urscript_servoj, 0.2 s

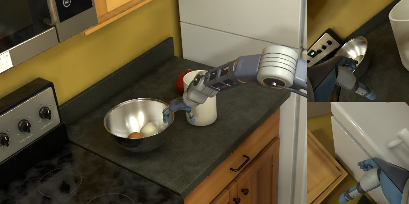R joints 13 -18 0 136 -3 -38 93, 631 -192 535, 88 45 13, 44 -89 9, 81, tips 13 -10 103, 18 89 104, 3 90 105, -11 90 102. L joints 51 53 48 93 -90 24 77, 814 317 117, 12 -14 -98, -91 -40 -5, 81, tips 13 8 104, 17 -88 105, 3 -86 105, -11 -87 102. Torso joints 630. Camera -182 1481 1163, 59 -61 -53, -76 -64 -10
servoj([0.2207, -0.3087, 0.0055, 2.3791, -0.0520, -0.6649, 1.6255]) # right
rq_move(0) # right
set_thumb([0.013, -0.010, 0.103]) # right
set_index([0.018, 0.089, 0.104]) # right
set_middle([0.003, 0.090, 0.105]) # right
set_ring([-0.011, 0.090, 0.102]) # right
servoj([0.8867, 0.9187, 0.8423, 1.6293, -1.5728, 0.4102, 1.3391]) # left
rq_move(0) # left
set_thumb([0.013, 0.008, 0.104]) # left
set_index([0.017, -0.088, 0.105]) # left
set_middle([0.003, -0.086, 0.105]) # left
set_ring([-0.011, -0.087, 0.102]) # left
set_torso([0.630])

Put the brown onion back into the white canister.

servoj([0.9080, 0.9248, 0.8964, 1.5544, -1.4271, 0.4596, 1.1003]) # left
set_thumb([0.013, 0.007, 0.104]) # left
set_index([0.018, -0.087, 0.106]) # left
